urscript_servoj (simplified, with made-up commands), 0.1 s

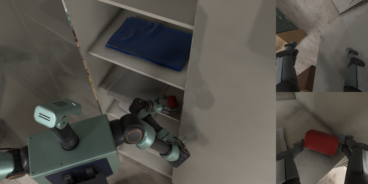R joints -23 36 132 -31 -111 168, 311 -520 357, 9 -88 -47, -97 -18 14, 82, tips 0 -52 145, 12 50 146, -12 44 146. L joints 15 129 136 -51 75 -54, 314 326 581, 0 0 -100, 0 -100 0, 126, tips 0 75 145, 12 -74 147, -12 -74 147. Torso joints 926. Camera -436 -177 1691, 55 -11 -83, -29 -96 -6
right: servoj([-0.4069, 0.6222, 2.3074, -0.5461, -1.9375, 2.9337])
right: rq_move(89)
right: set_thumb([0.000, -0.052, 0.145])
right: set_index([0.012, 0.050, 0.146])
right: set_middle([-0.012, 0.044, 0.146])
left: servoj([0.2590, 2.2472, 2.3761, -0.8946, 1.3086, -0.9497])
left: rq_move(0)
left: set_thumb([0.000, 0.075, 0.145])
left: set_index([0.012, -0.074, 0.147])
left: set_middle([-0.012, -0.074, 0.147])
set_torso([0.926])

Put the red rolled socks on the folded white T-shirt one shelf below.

right: rq_move(124)
right: set_thumb([0.000, -0.041, 0.145])
right: set_index([0.012, 0.039, 0.146])
right: set_middle([-0.012, 0.034, 0.145])
